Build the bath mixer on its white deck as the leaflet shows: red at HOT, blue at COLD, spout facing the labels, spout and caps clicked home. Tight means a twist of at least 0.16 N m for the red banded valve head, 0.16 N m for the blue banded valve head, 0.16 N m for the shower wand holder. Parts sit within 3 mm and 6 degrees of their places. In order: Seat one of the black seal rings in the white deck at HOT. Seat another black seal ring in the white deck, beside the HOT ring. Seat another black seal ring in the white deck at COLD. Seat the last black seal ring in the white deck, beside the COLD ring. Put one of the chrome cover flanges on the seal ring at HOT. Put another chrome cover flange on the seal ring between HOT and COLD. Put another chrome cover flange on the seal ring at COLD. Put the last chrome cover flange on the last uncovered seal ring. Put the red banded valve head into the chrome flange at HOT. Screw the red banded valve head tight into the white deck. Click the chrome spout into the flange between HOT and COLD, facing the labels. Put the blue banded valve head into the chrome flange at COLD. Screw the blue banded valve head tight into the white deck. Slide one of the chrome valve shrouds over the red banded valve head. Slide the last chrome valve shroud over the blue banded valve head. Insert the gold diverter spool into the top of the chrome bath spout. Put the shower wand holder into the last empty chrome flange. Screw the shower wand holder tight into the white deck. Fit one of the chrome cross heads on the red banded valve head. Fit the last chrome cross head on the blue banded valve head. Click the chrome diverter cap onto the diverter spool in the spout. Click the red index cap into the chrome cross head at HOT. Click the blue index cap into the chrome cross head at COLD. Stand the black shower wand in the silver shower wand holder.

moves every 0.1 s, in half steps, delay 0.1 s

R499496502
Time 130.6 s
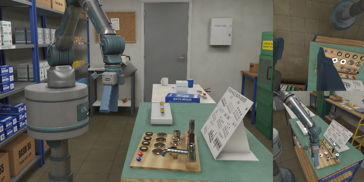C510 R477568534500600501525500597090e435447597

B504502503
R499498502 B513508510
B526516518
B538523526
B546529533
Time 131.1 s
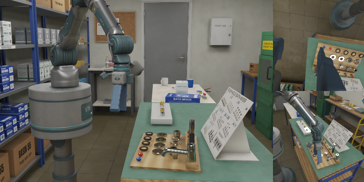C510 R493568542500600501520499598090e449447603

B550532536
B550531536
B545528533
B537523527
B526516519
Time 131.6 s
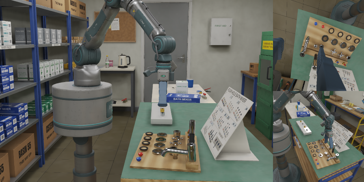C510 R534568565499600500508500600090e481447619

B513508509
hold
hold
hold
hold
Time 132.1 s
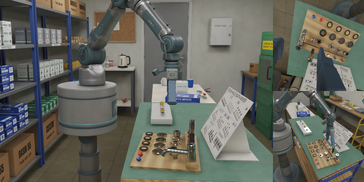C510 R538568568500600501507499600090e485447622

hold
hold
hold
E504505
E521525
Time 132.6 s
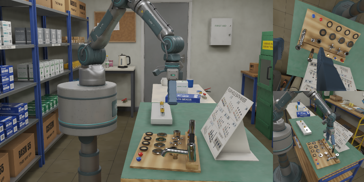C510 R539568568499600501507499600090e486447622

E547557
E576591
E597617
E605627
E599620
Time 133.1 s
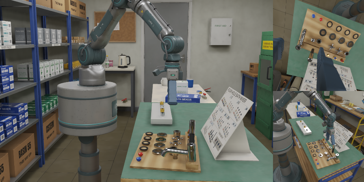C510 R539568568499600501507499600090e486447622

E579596
E550560
hold
hold
hold
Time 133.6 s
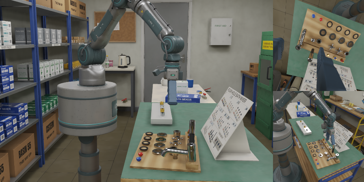C510 R539568568499600501507499600090e486447622

hold
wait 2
R498494530498494500470
R498492560498488500500
R497486590496482500500
R497484604494480500500
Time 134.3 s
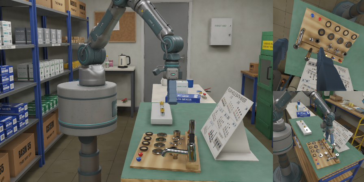C510 R539567576499600499501501600061e485442629

R497484614494478500500
R498486616496480500500
R496488614498480500500
R496488614498482498500
R494488614498482498500
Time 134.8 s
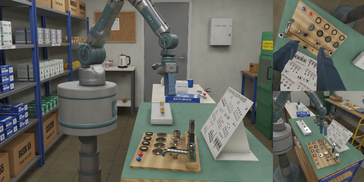C510 R538564605500600494482506598060e481432646

R492488615498482500500
R490488615498484500500
R488488615498484499500
R485490614498484499500
R482490614500486500500
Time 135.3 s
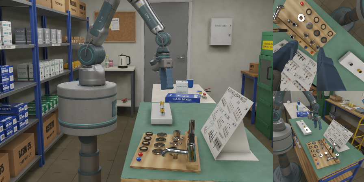C510 R536562634503600491467510594060e475426662

R480490614501486498500
R477490614501486498500
R472490614501486498500
R467490612500486500500
R463492609498488499500
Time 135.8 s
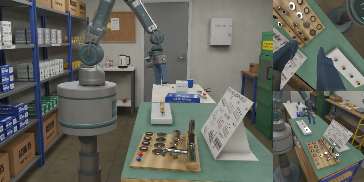C510 R530560663505599489456512589060e466422674

R460492608500488500500
R457492609501486498500
R453492607501486498500
R448490604500486500500
R445490600500486500500
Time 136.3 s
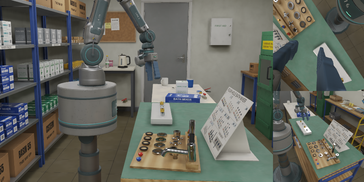C510 R519558691509599487446516582060e457420682

R443492599500486500500
R437492598500486500500
R435490596500484500500
R435490594501484498500
R435490589501484498500
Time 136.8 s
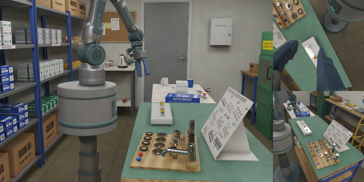C510 R503556716512598485435519574060e450419687

R439490582500484500500
R453490563501486501500
R469494542501492501500
R484496521501496501500
hold
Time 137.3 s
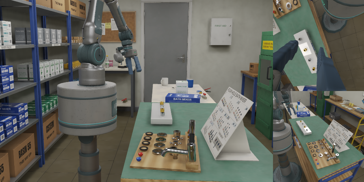C510 R492554733516598486428521566060e448419691

hold
hold
hold
hold
R496496496
R496494496
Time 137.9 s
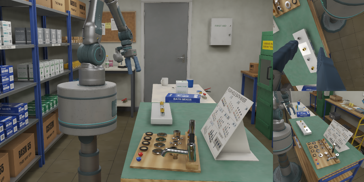C510 R492554733515598487427520566060e447419691

hold
hold
hold
R514498479501502501488
R532498455504506504500
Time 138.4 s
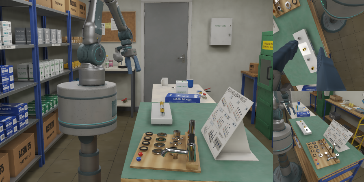C510 R492554733515598487427520566060e448419690

R550498433505508506500
R561498419507510504500
R564498411507510504500
R558498405504508504500
R552496403504508504500
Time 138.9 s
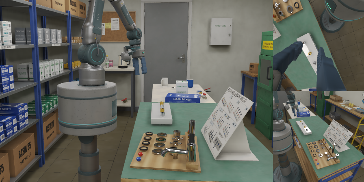C510 R506554714507599492432511572048e451419683

R548496399503508503500
R540498396503508503500
R535498394503506503500
R527498392503506503500
R522498390503508503500
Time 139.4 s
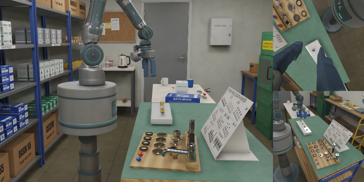C510 R517554688503600498436503577048e454419677

R513498389502508504500
R507498388503508505500
R500502389504508505500
R493508390504508505500
R489520393502508504500
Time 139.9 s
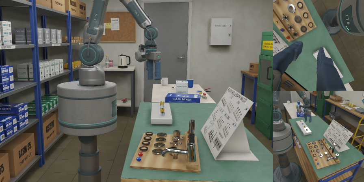C510 R520555660498600504442496581048e460420668

R486534399502508504500
R484552414501504503500
R486562431501502503500
R490556457499502502500
R494540477
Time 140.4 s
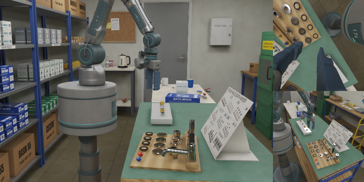C510 R517567637496600508446491584048e472426655

R495518492
R496504500
hold
hold
hold
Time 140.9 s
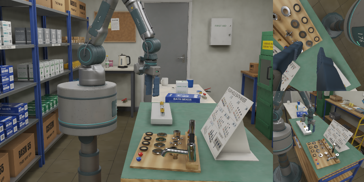C510 R517570635496600507446492584048e474427654

hold
R498498503
R500498504
R500498504
hold
hold
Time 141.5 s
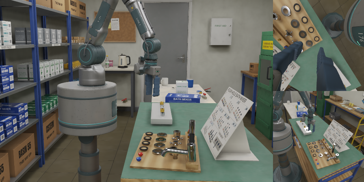C510 R517570636496600507446492584048e474427654

hold
R497504501e503508499
R497516501e503518499
R498530503e502532501
R498540503e503542499
R499548502e507548497
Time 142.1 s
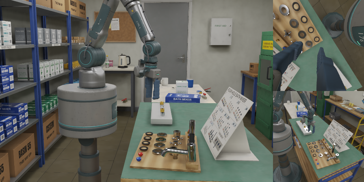C510 R517577636496600507446492584048e475433654

R497550501e508548495
R497546501e507546497
R499542502e503544499
R499540502e500544500
R499540502e500544500
